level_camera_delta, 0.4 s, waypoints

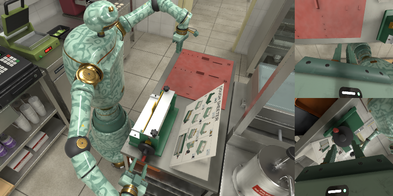R -22 814 311, 27 23 93, -83 -43 35, 48. L 209 644 973, 2 100 0, -62 1 -79, 16. Base. Camera 1780, 1 75 66, 100 -1 0

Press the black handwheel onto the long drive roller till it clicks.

R498481498500500500500 L500500501 B500500500
